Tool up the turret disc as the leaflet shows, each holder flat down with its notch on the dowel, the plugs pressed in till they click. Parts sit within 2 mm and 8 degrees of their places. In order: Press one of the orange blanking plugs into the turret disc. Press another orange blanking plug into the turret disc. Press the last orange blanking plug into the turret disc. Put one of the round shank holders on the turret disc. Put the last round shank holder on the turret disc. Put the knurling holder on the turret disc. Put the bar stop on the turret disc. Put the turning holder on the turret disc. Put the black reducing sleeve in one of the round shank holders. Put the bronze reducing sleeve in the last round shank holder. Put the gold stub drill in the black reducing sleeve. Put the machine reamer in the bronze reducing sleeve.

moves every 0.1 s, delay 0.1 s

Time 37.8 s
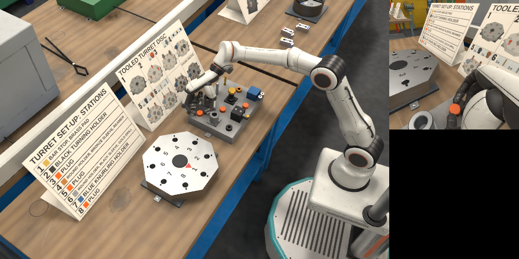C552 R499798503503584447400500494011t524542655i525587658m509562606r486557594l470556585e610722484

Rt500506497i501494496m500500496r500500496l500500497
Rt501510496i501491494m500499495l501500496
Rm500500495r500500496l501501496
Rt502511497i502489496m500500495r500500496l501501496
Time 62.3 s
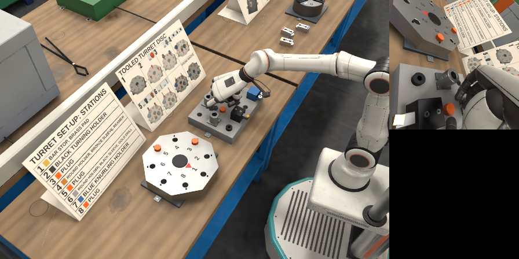C552 R524796510494598521403499474024t523535655i524598657m509562606r486557594l470555585e643703458

R501506499
R501502499500500501500
R500500500
hold
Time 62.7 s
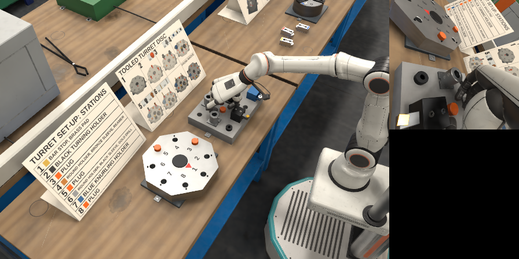C552 R524798510493598521403499474024t523535655i524598657m509562606r486557594l470555585e642703458

Rt501503500i501497500
Rt501506500i501495500
Rt501505500i501495500
Ri500495500
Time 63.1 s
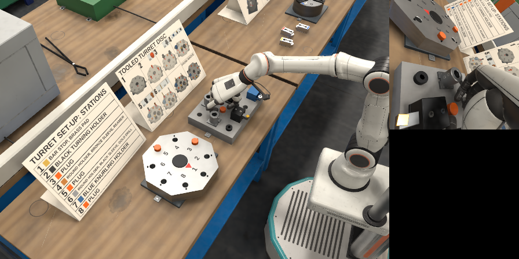C552 R524798510493598521403499474018t524539655i524594657m509562606r486557594l470555585e642703459

Rt500502500i500495500
Ri500495500
Rt500502500i501495500
Rt500503500i501495500
